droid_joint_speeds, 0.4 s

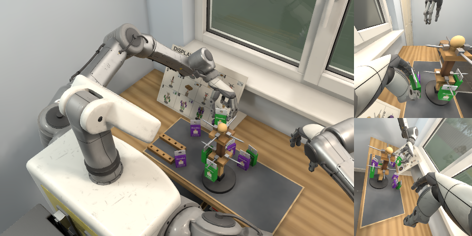R joints 51 77 -47 129 80 -56 14, 569 -244 352, 0 0 -100, 64 77 0, 82, tips 11 2 134, 26 99 135, 7 100 135, -11 43 71. L joints 88 42 -127 64 7 54 104, 658 108 233, -46 -20 -87, -39 92 -1, 40, tips 14 -22 134, 26 -78 135, 7 -78 136, -12 -46 60. Torso joints 862. Base. Camera -141 -380 1192, 51 47 -72, 63 -77 -5

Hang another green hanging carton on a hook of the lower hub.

[-0.01, 0.00, 0.00, 0.01, -0.02, 0.01, 0.01, 0.21, 0.000, 0.000, 0.000, 0.000, 0.000, 0.000, 0.000, 0.000, 0.000, 0.000, 0.000, 0.000, -0.33, -0.82, 0.10, -1.17, -0.29, 0.83, -0.24, 0.76, -0.003, -0.001, -0.001, 0.000, 0.000, 0.000, 0.000, 0.000, 0.000, 0.000, 0.000, 0.000, 0.006, 0.000, 0.000, 0.000]
